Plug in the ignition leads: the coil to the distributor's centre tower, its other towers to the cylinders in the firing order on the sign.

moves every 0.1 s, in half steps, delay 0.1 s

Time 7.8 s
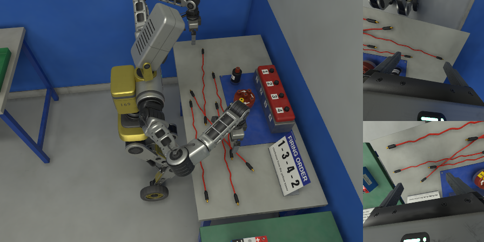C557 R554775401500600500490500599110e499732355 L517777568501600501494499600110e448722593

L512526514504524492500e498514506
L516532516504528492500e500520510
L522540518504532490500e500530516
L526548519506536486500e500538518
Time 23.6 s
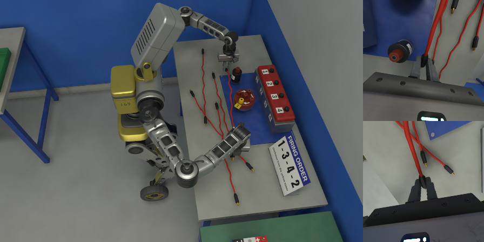C557 R563811404500599516600501495014e505754353 L568809537501599485400500494014e506753584

R537478541538502497500e510498506 L550460515462494497500
R537478549536500497500e516502510 L554462509464492497500
R535482559536500497500e522506514 L558466499464492497500
R533484569536502497500 L560468485464490495500
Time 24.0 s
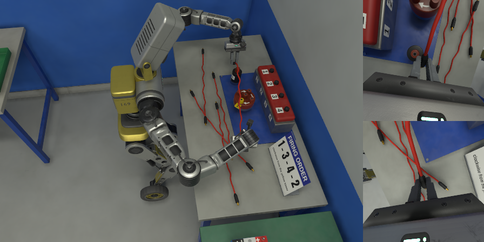C557 R571806414502591542600501495014e509754355 L579800539504591458401500489014e508755581

R534484575536502497500 L560470477466486495500
R532484581534502497500 L561472471468482495500
R530486585532500497500 L563476465468482493500
R528488587532500497500 L561478459468480491500
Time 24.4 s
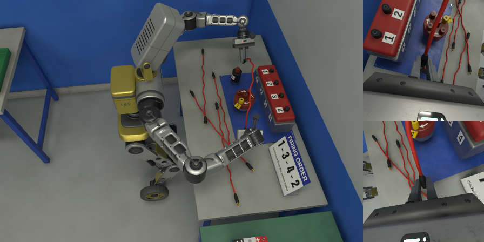C557 R579802431504576564600500494014e515757360 L593794534513577437402500479014e515758575

R528488587532502497500 L559482457470478491500
R526488587530502497500e533518531 L559484455472476491500
R524490586528500497500 L559488453474476489500
R524492586528500497500 L557492455476474489500
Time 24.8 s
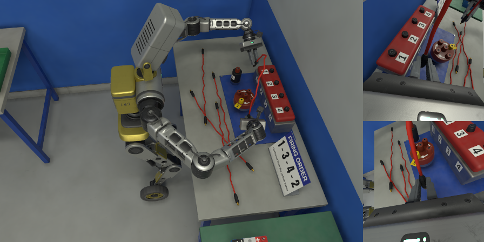C557 R585800451505560580600500493014e523762367 L606790524530560425407500463014e518763570

R526492585526502497500 L557494453476472489500
R530494589520502498500 L563500451482470488500
R532498593516500500500 L567504449488468490500
R530504587 L567510455494470494500
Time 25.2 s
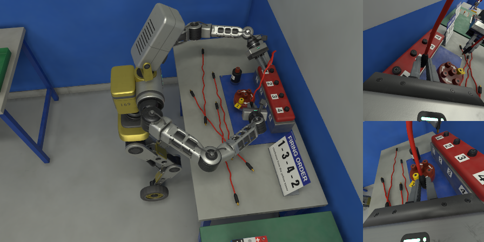C557 R591798470506545589600500493014e531769379 L619789514550545426417500444014e521768564

R526510575 L563516461498476498500
R517510554500502498500 L547514473500484500500
R509510530 L530510485
R502506512 L514506496
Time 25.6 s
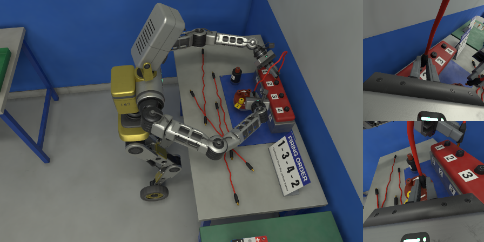C557 R596800484507543590600500493014e536771390 L631792506561542434427499432014e526768553

hold
R500500500
hold
hold
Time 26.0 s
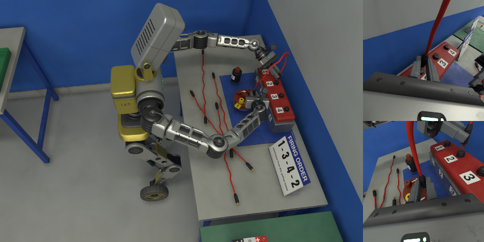C557 R596801485507543590600500492014e536771390 L632793506562543434427500432014e527768552

R500508498 L498508498
R500516498 L498518498
R500518498 L500520498
R500516500e500502502 L500516498
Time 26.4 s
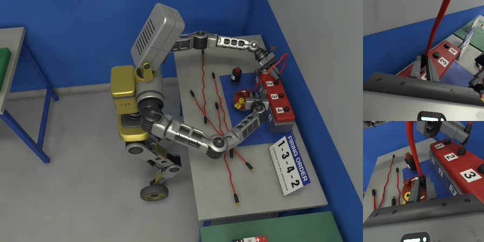C557 R596804485507543590600500492014e536772390 L632796506561543434427500432014e526770551

R500518500 L500516500
R500520500 L500520500
R500520498 L500518498
hold
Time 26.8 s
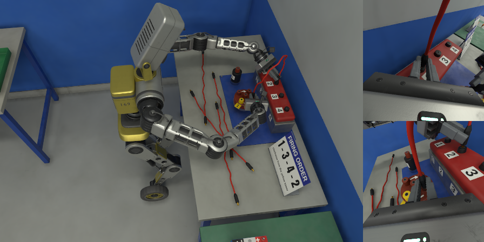C557 R596806485507541591600500492014e536773391 L632798506562542434427500432014e526771551

L498510498
hold
hold
R500524498494500502500 L500524498502500504500
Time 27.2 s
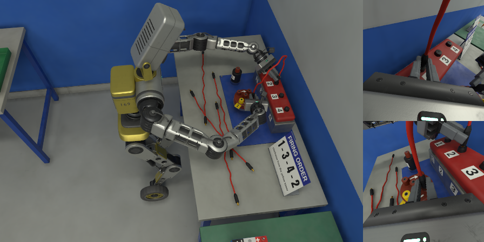C557 R596806485507541591600500492014e536773391 L632798506562542434427501432014e526771551

R500536498492500502500 L498536498506500506500
R500546498490500502500 L498544498506502508500
R500552498488498502500 L498552500506502512500
R500552496486498502500 L498552500508502512500
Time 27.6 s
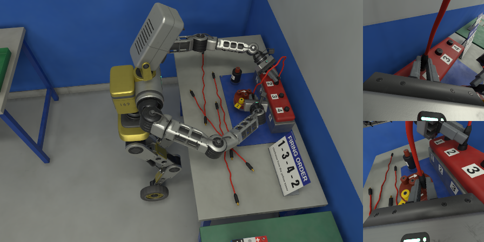C557 R596807485508542590600499492014e536774392 L632799506563542435427501431014e527772549

R500556496 L498558500
R500558496 L498560500
R500554498 L498556500
R500538498492498504500 L498538500504502508500
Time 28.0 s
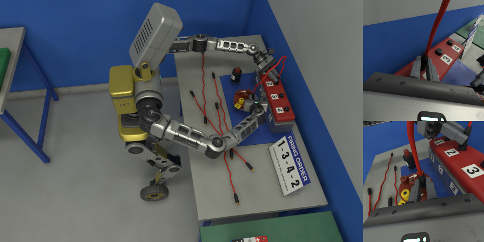C557 R596807485508542590600498492014e536774392 L632799506563542435428501431014e527772548

R500520498498498504500 L498518498500502504500
R500516498 L500514498
L500512498502502504500
R500516500496500502500
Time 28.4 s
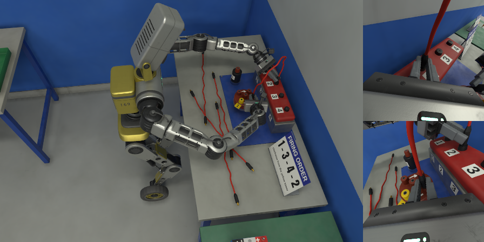C557 R596807485507541591600499493014e536775391 L632799506562542434427500431014e526772550

hold
R500514500
R500506500498500500500 L500504500500500502500
R500496500 L500496500500500500500
R500494500500500500500 L500494500
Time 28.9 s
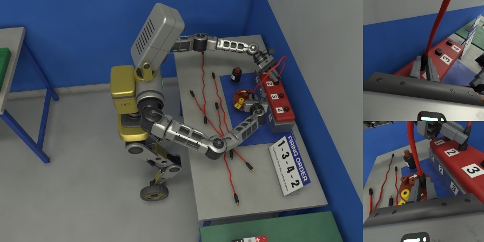C557 R596807485507541591600500492014e536775391 L632799506562542434427500431014e526772551

hold
hold
R500494500500500500512 L500494500500500500512
hold
L498496500
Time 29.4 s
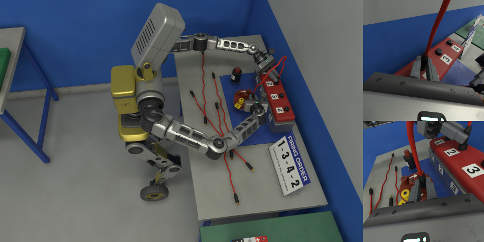C557 R596806485507541591600500492026e536774391 L632798506562542434427500431026e526771551

R498506500500500500500 L498506502500500500500
R498502492 L494502508
R498492478 L482490516
R493488456498500500500 L461482529502500500500
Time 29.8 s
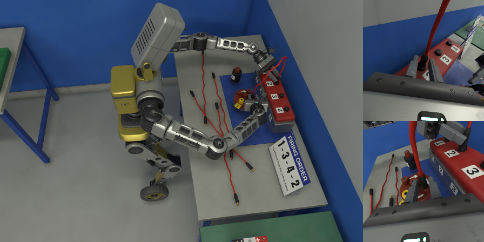C557 R595806484507541591600500492026e535774389 L631798507562542434427500431026e525771555

R487492436494500500500 L435478541506502502500
R483498432484500500500 L423482542514506508500
R481506442474498501500 L427492534522510512500
R483514452468498503500e494450478 L435500527528512513500e471446543
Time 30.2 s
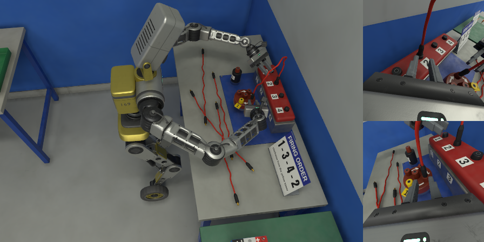C557 R592804471507549587600499492026e531768379 L617794515559549436426503433026e515765574

R483518456466498503500 L439506525532512515500e479448530
R483518458466500503500 L439506525532510517500
R483518458466500503500 L438508523532510515500
R481520458466498503500 L440510523530512515500
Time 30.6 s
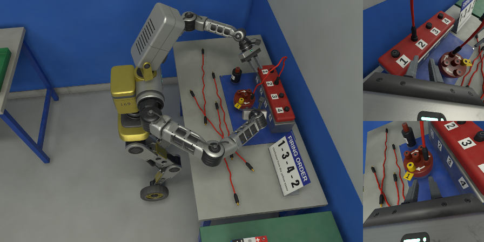C557 R589808461506569572600499493026e530758377 L604795521548569446420509441026e510755580

R481522460466498501500 L439514525530512515500
R479522460464500501500 L439516525532512515500
R479522458464500503500 L439518525532512515500
R479522458466498503500 L439520525530510515500
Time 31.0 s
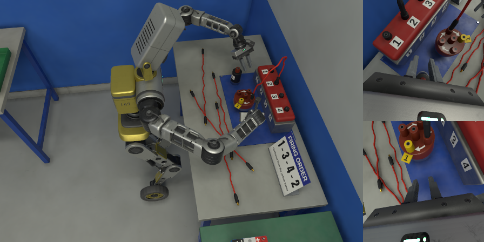C557 R584812452504585552600498494026e530751376 L590798526535585460414513451026e507750582

R479522458466498503500 L441522525530510515500
R477522458466500501500 L443524525530512515500
R477522456466500501500 L443526527530512515500e494480500
R477520456466498503496e502476512 L445528527532510515500
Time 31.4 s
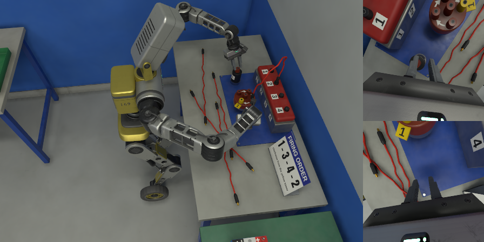C557 R579817443503596528600498495026e529747377 L577803532523595479409514462026e504746584

R479520458466498503500 L447528527532510515500
R479520458466500503500 L451532527530512515500
R477520458466500503500 L453534529530512515500
R479518458466498501500 L457534527530510515500
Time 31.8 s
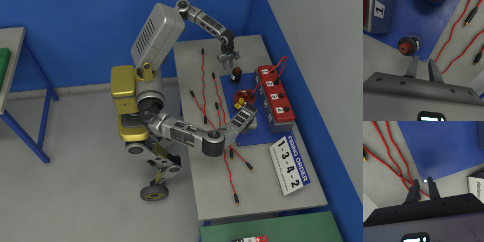C557 R575822434501600503600499496022e531743380 L566809538511599501405511472026e505744583

R479516458466498501500 L461534527532510513500
R481516458466500503500e510502518 L463536527532510513500
R481514460466500503500e510508516 L467536527530510515500
R479516458468500503500e508510512 L471542527530510515500
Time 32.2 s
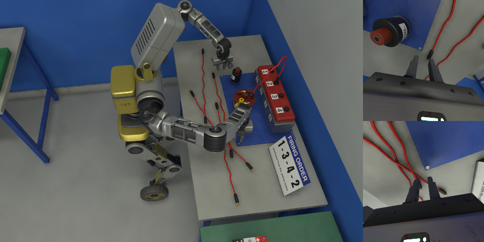C557 R570825425500597477600500497022e532742384 L557817544502597524402506482026e508744580

R475516453468498501500e506516504 L471550529528510513500
R477514456476498501500e502516496 L477550527520508510500
R481512468488500500500e496514486 L486542518510504506500
R488510482e496506490 L492528510
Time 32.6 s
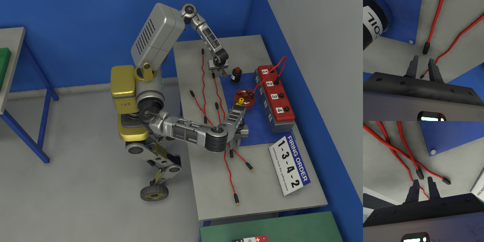C557 R565828415499591459600500498022e533745383 L552827550496591541401500489026e511747577

R496504492 L498510504
L500502502500500500500
L500500500
hold
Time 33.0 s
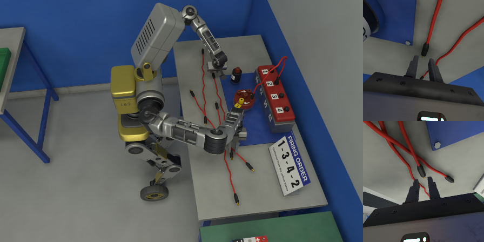C557 R564829414499591458600500498022e532745382 L551830551495591542401500489026e511748577

R500508498500498500500 L500506498
R498520494500494502500e500522492 L500518500
R498532490500490502500e498532486 L500528500
R498536488500490500500e500530492 L500530500
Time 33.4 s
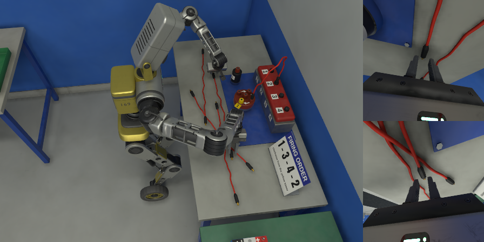C557 R564833412500591458600501502022e532749381 L551833551495591542401500489026e512750577

R498532494500494500500 L500530500
R498524500 L500526500
R500514506500498500500 L500518500
R500506512 L500510500
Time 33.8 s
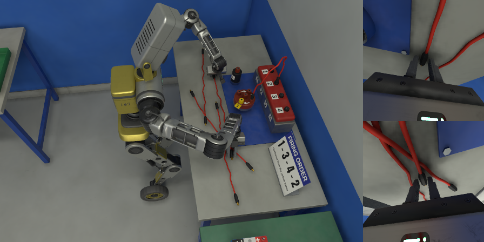C557 R564839412501591458600501505022e533752381 L551838551495591542401500489026e513752576

R500502512 L500506500
hold
hold
R500500500500500500478 L500502500500500500474
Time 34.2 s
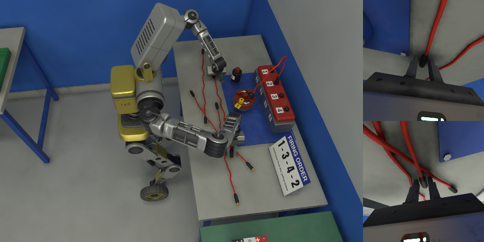C557 R564839414502591458600501505022e533753382 L551839551495591542401500489026e514753576

hold
hold
hold
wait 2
R500486500 L500486500
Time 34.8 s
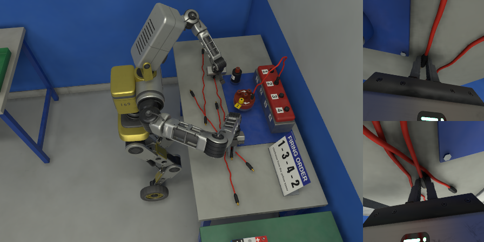C557 R564839414502591458600501505014e533753382 L551839551495591542401500489014e514753576

R502468500502502500500 L500470500496500500500
R504450502514504500500 L502454500486498498500
R506442502524504501500 L500448500474498497500
R510444504532502501500 L502450496466498497500
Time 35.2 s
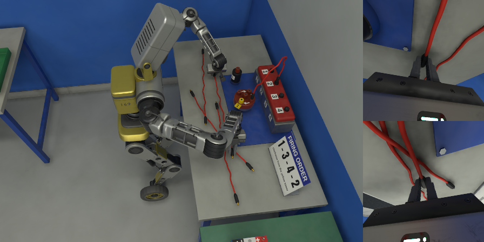C557 R565831414501593464600500503014e529748376 L551832551496593535401500488014e508749581

R514450506534500501500 L502458496464500497500
R518452508534500501500 L504462494464500495500
R522452508536498501500 L506462494464498495500
R528452507536496501500 L506462492464498497500
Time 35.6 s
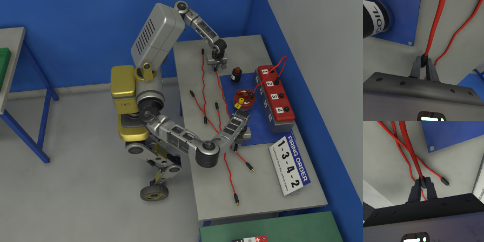C557 R568820415500599489600501503014e522747367 L552822550499600509401500488014e497748590

R534452509536496501500 L506462490462498495500
R538452513534496503500 L506464490462498495500e460504523
R542452515534496503500 L504466490464498495500e468504517
R550454519534498501500 L506466486464500495500
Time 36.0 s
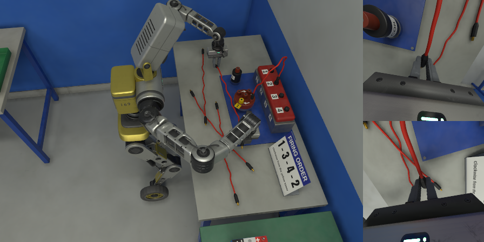C557 R575809418498599516600501507014e520748365 L553814548503598481401500486014e489750595

R554454523536500501500 L508466480464500495500
R557456535536502501500 L509468470464500495500
R561458547534504501500 L509470460462500495500
R563464557534508501500 L511472452462500495500
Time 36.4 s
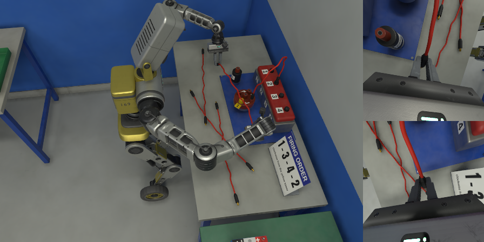C557 R588799424497591542600500507014e525750371 L555807542507589455401500486014e485752597

R565466565534512501500e535508549 L515476446464500495500
R566470571534516499500e535508551 L519476438466500497500
R562476575532520499500 L521478436466502497500
R560482577530522497500 L521482438468502495500
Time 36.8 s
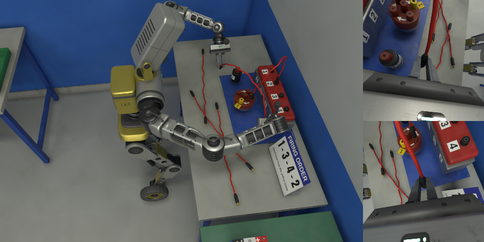C557 R602792439502577563600500497014e533752382 L558801530509573433401500486014e488756596

R556484577530524495500 L523486438470502495500
R552488575528526495500 L527488439470500497500e528518485
R550492573526528493500 L529490439472500497500e532520481
R550496575524528493500 L533494441476502497500e538520477
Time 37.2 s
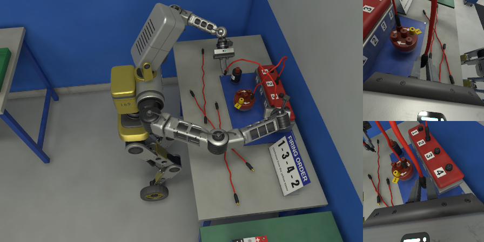C557 R614789455516562577598500479014e537757389 L563798516510556418401499488014e494760592

R550500577520530494500 L537496441478502496500
R554508581514534494500 L545502441484502498500
R554512581508534496500 L549506445492502498500
R552518575504530498500 L547512453496502498500
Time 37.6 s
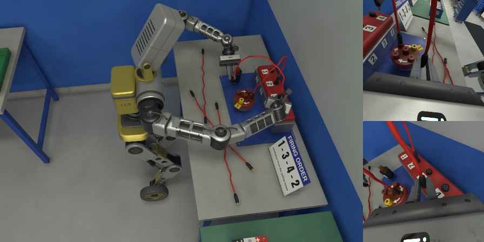C557 R625789472537551578590500457014e540760400 L572798503509543410401500490014e505765584

R547522563500522498500 L539518465
R535520543498512498500 L526516477
R521514524 L516512488
R508506510500502500500
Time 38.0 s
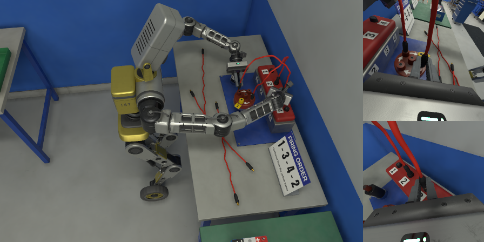C557 R634793484548550573584500445014e542762415 L580801496509542410400500490014e511767578

R502502504
hold
hold
R498506500 L500504500
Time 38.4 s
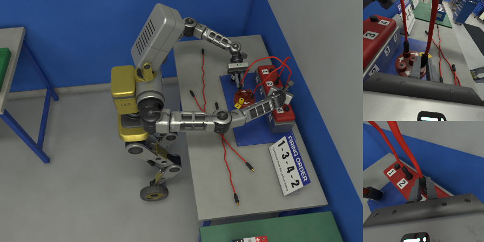C557 R635794485548550572583500445014e542762416 L580802496509542410400500490014e511768578

R498510500 L498508500
R500514498 L498512500
R500514498 L500514500
R500518500 L500518500
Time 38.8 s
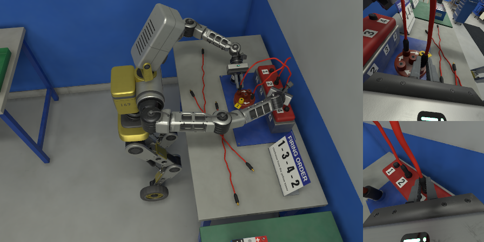C557 R634796485548550572583500445014e542764416 L580804496509542410400500490014e511769578

R500520500 L500520500
R500518500 L500518500
hold
hold
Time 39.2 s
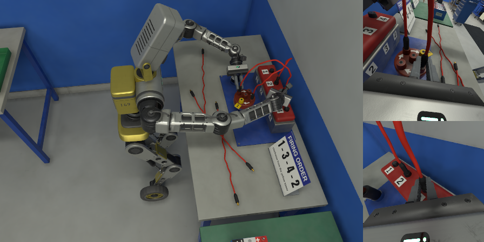C557 R634798485548549573583500445014e542765416 L580806496509541409401501490014e511770577

R500524500494500502500 L498522500506500502500
R500536500492500504500 L498532502508500502500
R500546500492500506500 L498540502508502504500
R500554500490498508500 L500548502510502506500
R500554498490498508500 L498546502510502504500
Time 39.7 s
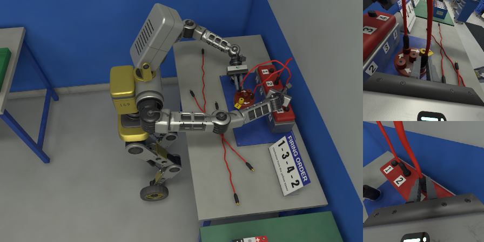C557 R634799485549550572583499444014e542766419 L580807496510543410401501490014e512771577

R498558498 L498550502512500504500
R498560498 L498552502
R500556498 L498548502
R500538500494498506500 L500534502506502506500
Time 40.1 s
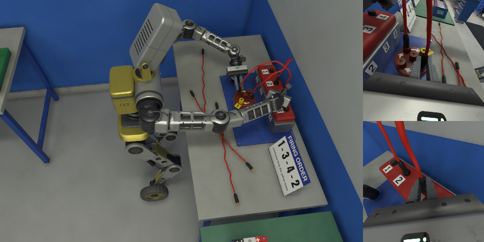C557 R634799485549549572583499444014e542766419 L580807496511543410401502489014e512771577

R500518500498498502500 L500518502500502504500
R500514500500498502500 L498514502500502504500e502494500
L498514500e502496498
Le502496498
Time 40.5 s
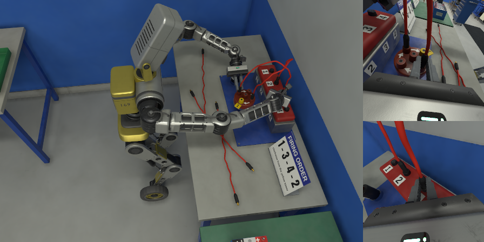C557 R634799485548549573583500445014e542766417 L580807496510541409401500490014e512771577

hold
hold
R500504500 L500504500502500500500
R500496502500500500500 L500496500500500500500
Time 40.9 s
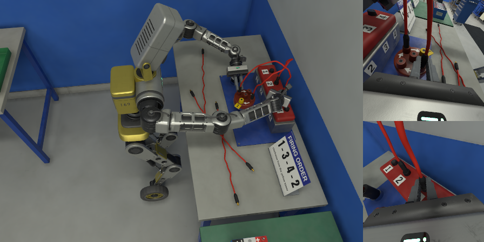C557 R634799485548549573583500445014e542766417 L580807496510541410401501490014e512770577

R500494502 L500494502
hold
hold
R500494500502500498512 L500494500498500500512
